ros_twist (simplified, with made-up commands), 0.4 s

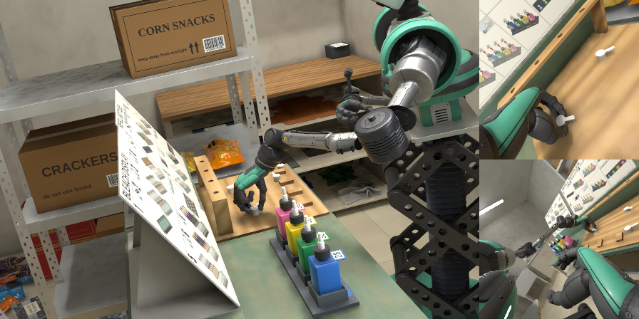R 197 -6 183, -59 80 -1, 81 59 -1, 51, tips 15 14 124, 24 80 126, 6 80 125, -10 40 66, -21 39 60. L 523 262 30, 0 1 -100, -100 -5 0, 17, tips 14 -26 125, 24 -56 126, 6 -61 125, -10 -40 66, -21 -40 59. Base. Camera 200 1676 707, 22 -91 -34, -97 -17 -17

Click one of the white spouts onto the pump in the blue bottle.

right_twist: {linear: {x: 0.000, y: 0.000, z: 0.000}, angular: {x: 0.00, y: 0.00, z: 0.00}}
right_gripper: {position: 0.051}
right_thumb: {thumb_x: 0.000, thumb_y: 0.000, thumb_z: 0.000}
right_index: {index_x: 0.000, index_y: 0.000, index_z: 0.000}
right_middle: {middle_x: 0.000, middle_y: 0.000, middle_z: 0.000}
right_ring: {ring_x: 0.000, ring_y: 0.000, ring_z: 0.000}
right_little: {little_x: 0.000, little_y: 0.000, little_z: 0.000}
left_twist: {linear: {x: -0.006, y: 0.011, z: 0.039}, angular: {x: 0.00, y: 0.00, z: -0.02}}
left_gripper: {position: 0.001}
left_thumb: {thumb_x: 0.003, thumb_y: -0.017, thumb_z: -0.005}
left_index: {index_x: -0.001, index_y: 0.011, index_z: -0.004}
left_middle: {middle_x: 0.000, middle_y: 0.009, middle_z: -0.003}
left_ring: {ring_x: 0.000, ring_y: 0.000, ring_z: -0.010}
left_little: {little_x: 0.002, little_y: 0.000, little_z: -0.006}
cmd_vel: {linear: {x: 0.000, y: 0.000}, angular: {z: 0.000}}
